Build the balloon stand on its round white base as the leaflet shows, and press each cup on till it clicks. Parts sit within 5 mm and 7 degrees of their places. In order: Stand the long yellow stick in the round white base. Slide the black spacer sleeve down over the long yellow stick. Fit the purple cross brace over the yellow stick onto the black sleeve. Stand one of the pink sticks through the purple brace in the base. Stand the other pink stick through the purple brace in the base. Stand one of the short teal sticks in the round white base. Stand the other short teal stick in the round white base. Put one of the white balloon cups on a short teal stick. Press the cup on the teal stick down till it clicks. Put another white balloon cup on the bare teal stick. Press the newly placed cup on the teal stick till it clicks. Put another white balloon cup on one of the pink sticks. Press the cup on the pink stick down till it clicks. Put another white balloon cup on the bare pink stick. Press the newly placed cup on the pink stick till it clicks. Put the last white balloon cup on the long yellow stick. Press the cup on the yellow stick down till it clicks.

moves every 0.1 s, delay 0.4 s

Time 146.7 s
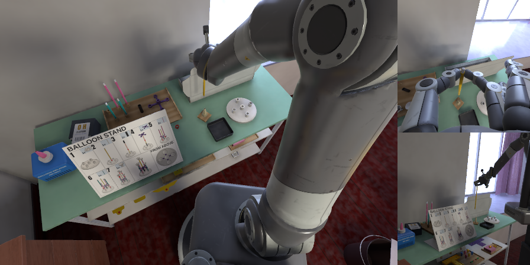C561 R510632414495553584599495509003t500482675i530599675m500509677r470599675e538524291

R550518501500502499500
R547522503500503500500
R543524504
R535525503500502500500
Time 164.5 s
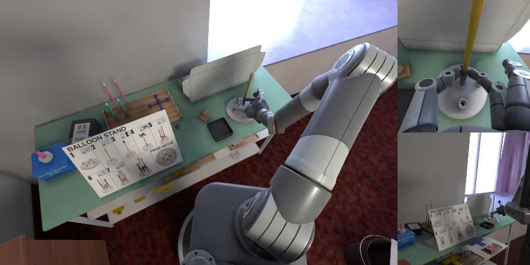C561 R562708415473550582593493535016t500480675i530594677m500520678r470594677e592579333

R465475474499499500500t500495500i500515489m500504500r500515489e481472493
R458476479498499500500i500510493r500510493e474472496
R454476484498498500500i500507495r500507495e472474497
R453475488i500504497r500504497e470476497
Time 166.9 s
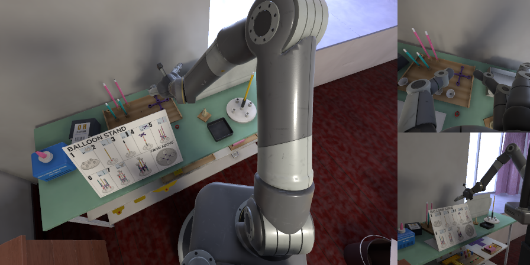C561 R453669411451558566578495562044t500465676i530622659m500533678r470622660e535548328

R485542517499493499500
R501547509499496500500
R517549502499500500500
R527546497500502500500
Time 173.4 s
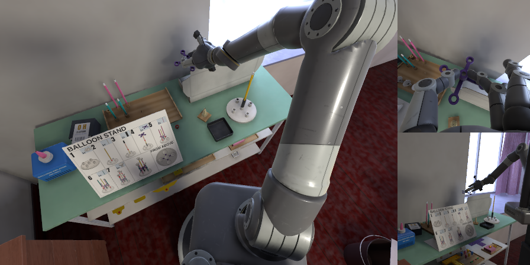C561 R490649432443554562571494571013t500480675i530595676m500517677r470605672e558544323

R550489489498500498500
R550489489497501498500
R549489488
R549492488498500499500
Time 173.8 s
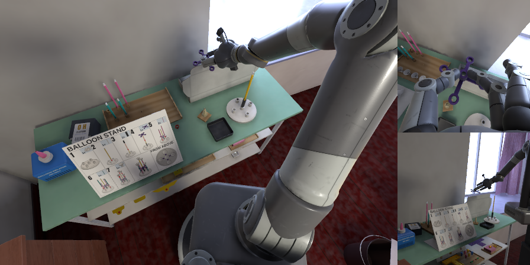C561 R512644427444556561571494570013t500480675i530595676m500517677r470605672e565539313

R550500489498500498500
R547508490
R538514491499500500500
R529517493499500500500
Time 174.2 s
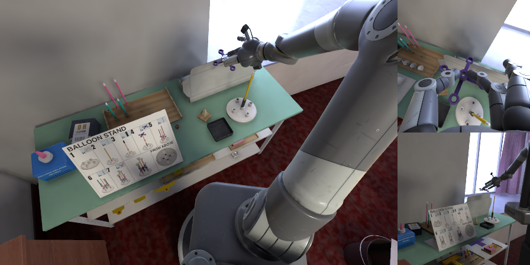C561 R534639422446559560572495569013t500480675i530595676m500517677r470605672e568534305

R517517496
R508513498
R502507499
hold
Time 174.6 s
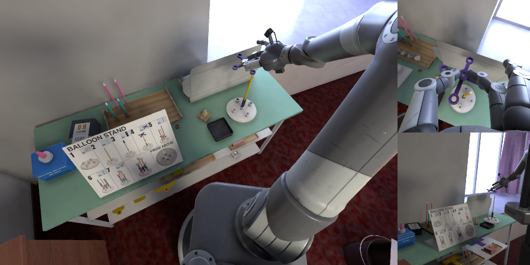C561 R554642417447561559572495569013t500480675i530595676m500517677r470605672e573535303

R500500500
hold
hold
R501500500
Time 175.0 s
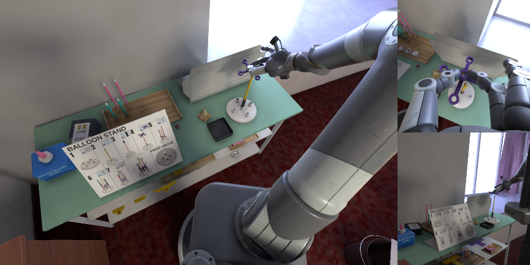C561 R559647416447561559572495570013t500480675i530595676m500517677r470605672e576538305

R503501501
R504503501
R505503501
R505502501499501500500
R505502501
R505503501
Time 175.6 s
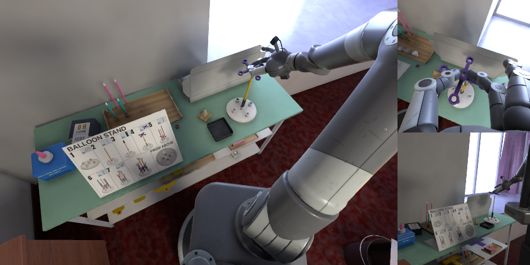C561 R559648416447561559572495569013t500480675i530595676m500517677r470605672e577538305

R505503501
R503504501
R500505500
R499505500
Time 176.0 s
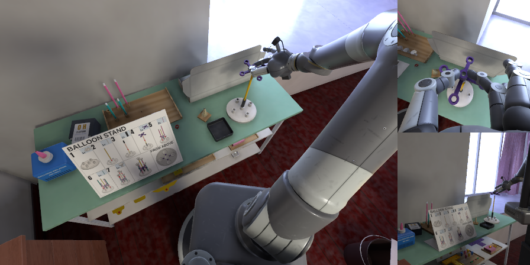C561 R561649416448562559572496569013t500480675i530595676m500517677r470605672e577539306

R500505500
R500506500
R500506500
R500505500
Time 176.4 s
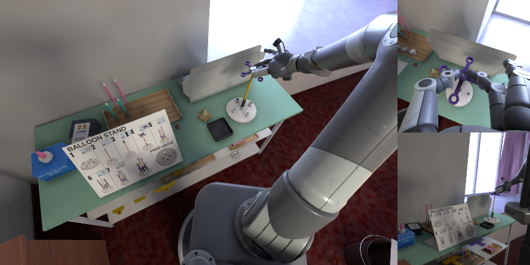C561 R563651417448562559572496569013t500480675i530595676m500517677r470605672e579540307

R500505499
R500506499e505503501
R500505500e505503501
Re502502500
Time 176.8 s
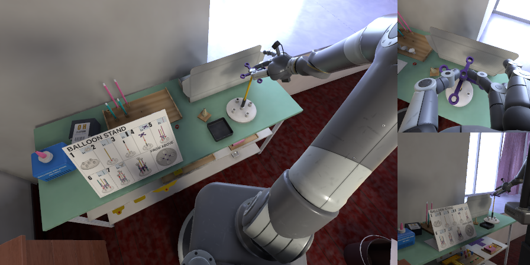C561 R562653417448562559572496569013t500480675i530595676m500517677r470605672e579541308

R500500500
hold
hold
R500511500
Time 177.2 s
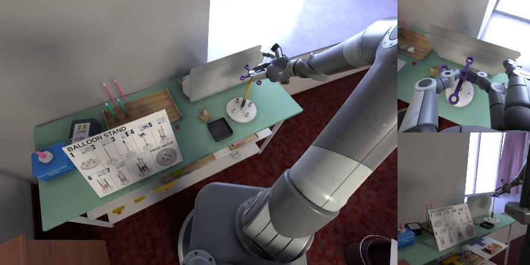C561 R563656417448562559572496569013t500480675i530595676m500517677r470605672e581543309

R500524500
R500536500
R501543500
R501547499
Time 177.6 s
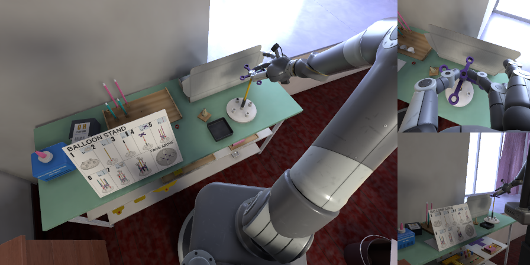C561 R563656417448562559572496569013t500480675i530595676m500517677r470605672e581542309

R501548499
R500546499e518532516
R500543499e517531514
R500534500e512526511
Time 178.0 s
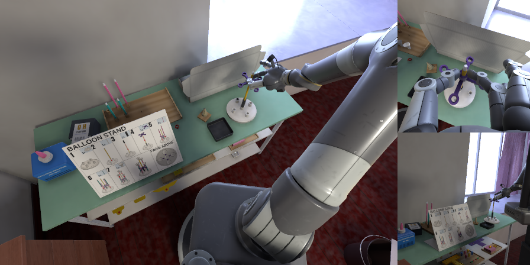C561 R563670417447562559572496569013t500480675i530595676m500517677r470605672e587551315

R500525500e507519508
R500518499e504513506
R500512499e503509504
R500506500e502505502
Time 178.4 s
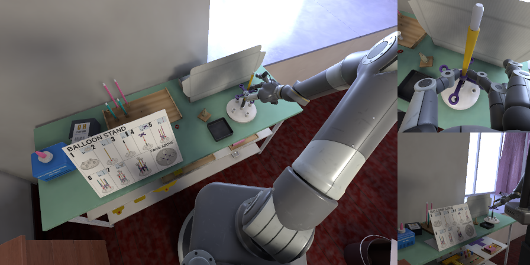C561 R563691416447562559572496569013t500480675i530595676m500517677r470605672e594565323

Re501501500
hold
hold
Rt500513495m500479492r500501499
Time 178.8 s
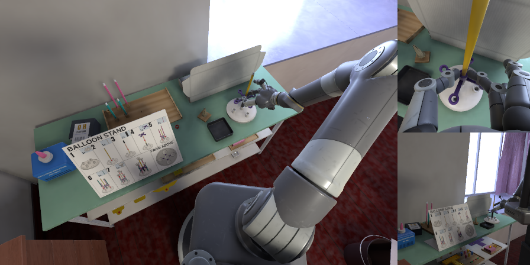C561 R563700416448562559572496569013t500480675i530595676m500517677r470605672e597572326

R500499500t500499500m500499500r500501500
Rt500498500m500501500r500501500
R501499499500499500500t500498500m500502500
R506494494t500497499m500503499
R510488487500500500500t500494500i500508496m500506500r500505496
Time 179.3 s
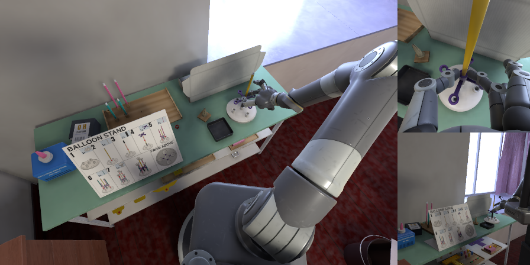C561 R563700416448562559572496569014t500480675i530595676m500517677r470605672e597572326

R505483477500502500500t500494500i500517491m500506500r500512491
R496480469500503500500t500496501i500520487r500510493
R483479464500504500500i500518487r500516488
R472480463500505500500t500499501m500501501
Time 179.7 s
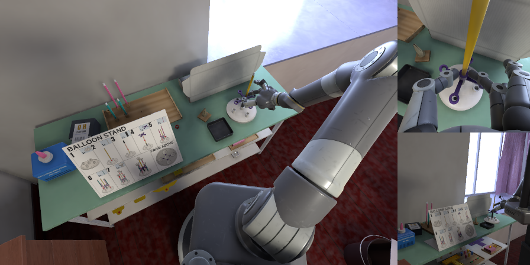C561 R564699415447562558572496570020t500477675i530595676m500520677r470605672e597571324

R464481465500505500500i500508493r500506495
R459482469499505500500i500504496m500501500r500505495
R454483476499504501500r500504496
R451485483500503500500i500502499
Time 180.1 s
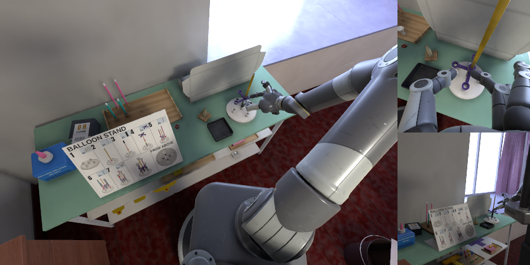C561 R562691403450562561575495566031t500472675i530616664m500526678r470614666e597560316

R449487491500502500500e463483507
R448488498499502500500
R447489505
R448490510
